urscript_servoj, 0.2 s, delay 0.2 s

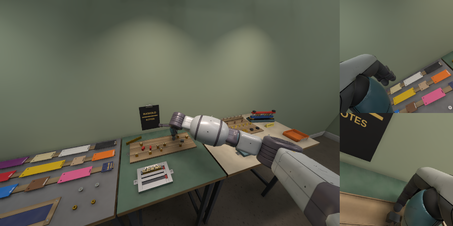R joints 81 48 -62 99 31 -80 72, 818 -295 35, 4 -1 -100, 90 -43 4, 12, tips 21 35 153, 23 81 155, 8 54 93. L joints 122 77 -56 122 87 -97 43, 560 378 478, 0 0 -100, -100 0 0, 119, tips 22 14 152, 30 -130 154, 6 -130 154. Torso joints 462. Camera 211 -32 597, 82 -31 -48, -35 -94 0
servoj([1.4067, 0.8448, -1.0907, 1.7311, 0.5426, -1.3976, 1.2627]) # right
rq_move(229) # right
set_thumb([0.021, 0.035, 0.153]) # right
set_index([0.023, 0.081, 0.155]) # right
set_middle([0.008, 0.054, 0.093]) # right
servoj([2.1215, 1.3426, -0.9776, 2.1285, 1.5113, -1.6961, 0.7459]) # left
rq_move(0) # left
set_thumb([0.022, 0.014, 0.152]) # left
set_index([0.030, -0.130, 0.154]) # left
set_middle([0.006, -0.130, 0.154]) # left
set_torso([0.462])

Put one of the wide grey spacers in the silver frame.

servoj([1.4055, 0.8451, -1.0908, 1.7312, 0.5415, -1.3963, 1.2632]) # right
rq_move(243) # right
set_thumb([0.021, 0.040, 0.153]) # right
set_index([0.023, 0.076, 0.155]) # right
